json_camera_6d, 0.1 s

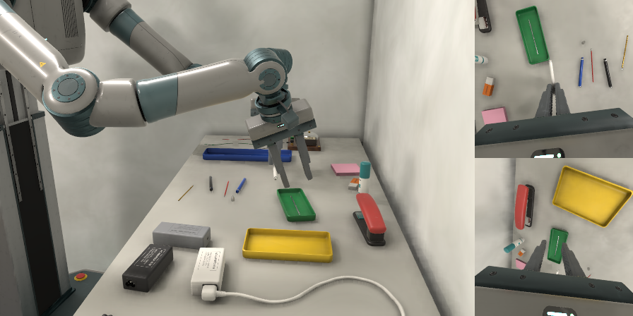R 127 40 954, 30 76 57, -94 34 5, 40. L 100 6 1195, 0 99 14, -100 0 3, 8. Camera 454, -2 -95 -32
{"right": {"position": [0.127, 0.040, 0.954], "rotation": [0.156, 0.549, -0.821, -0.940, 0.338, 0.047], "gripper": 0.040}, "left": {"position": [0.100, 0.006, 1.195], "rotation": [-0.030, 0.137, -0.990, -1.000, 0.000, 0.031], "gripper": 0.008}}

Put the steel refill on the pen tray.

{"right": {"position": [0.127, 0.040, 0.955], "rotation": [0.156, 0.548, -0.822, -0.940, 0.338, 0.047], "gripper": 0.040}, "left": {"position": [0.076, 0.011, 1.217], "rotation": [-0.123, -0.020, -0.992, -0.992, -0.029, 0.123], "gripper": 0.000}}
